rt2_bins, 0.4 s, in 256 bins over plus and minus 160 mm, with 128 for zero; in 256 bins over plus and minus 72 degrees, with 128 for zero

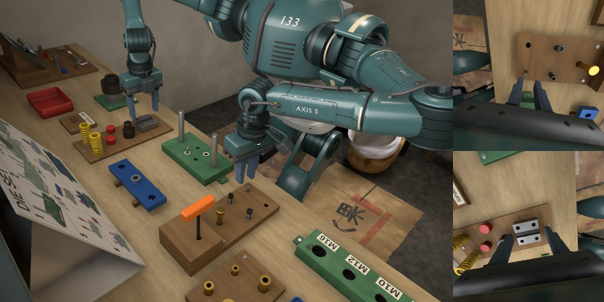R 381 -217 60, 0 0 -100, -100 4 0, 64. L 352 182 67, 0 -1 -100, 99 -13 0, 22. Base. Camera 796 547 573, -57 -55 -61, -74 67 7

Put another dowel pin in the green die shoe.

0 128 128 128 128 128 128 107 124 134 122 128 128 118 203 128 128 128
